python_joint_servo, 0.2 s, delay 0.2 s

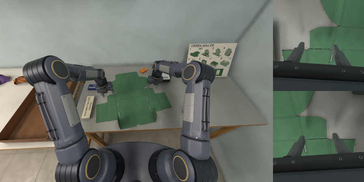R joints -4 59 2 66 -19 59 4, 602 -132 55, -2 9 -100, 21 -97 -9, 68. L joints 0 44 -6 89 -15 45 18, 527 222 55, 2 -9 -100, 21 -97 9, 69. Torso joints 534. Base. Head 0 52. Camera 49 1 721, 61 0 -79, 0 -100 0
right.servo_j([-0.072, 1.031, 0.038, 1.148, -0.339, 1.030, 0.067])
right.gripper.move(0.068)
left.servo_j([-0.004, 0.776, -0.110, 1.560, -0.264, 0.785, 0.317])
left.gripper.move(0.069)
torso.move(0.534)
base.move(0.000, 0.000, 0.000)
head.move(0.001, 0.909)

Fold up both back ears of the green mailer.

right.servo_j([-0.076, 1.066, 0.030, 1.132, -0.346, 1.013, 0.075])
left.servo_j([-0.006, 0.810, -0.118, 1.561, -0.268, 0.745, 0.334])
head.move(0.001, 0.907)
